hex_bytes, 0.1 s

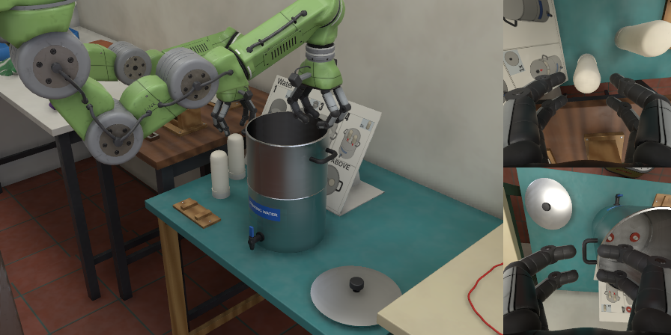R 129 527 1173, 0 100 0, -73 0 68, 24, tips 19 -20 130, 18 20 130, -18 20 131, -18 -20 131. L -72 718 1592, 0 100 0, -84 0 -55, 57, tips 18 37 146, 18 -36 146, -18 -37 147, -18 36 146. Base. Camera 886, -1 47 88, 100 3 0

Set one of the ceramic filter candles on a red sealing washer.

800800800800800800CF38008008008008008008008008008008008007FF7FC853800800800A0D8007B88008008488008008488008007B8800800800800
